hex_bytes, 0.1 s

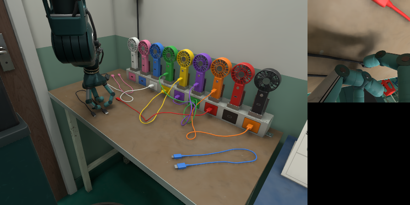R -211 432 688, 26 90 -34, 55 -43 -71, 27, tips 0 29 105, 15 9 137, -16 9 136. Base. Camera 439, 1 50 86, 100 -1 0

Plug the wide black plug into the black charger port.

7FF800823800800800D23800800800800800800800800800800800800
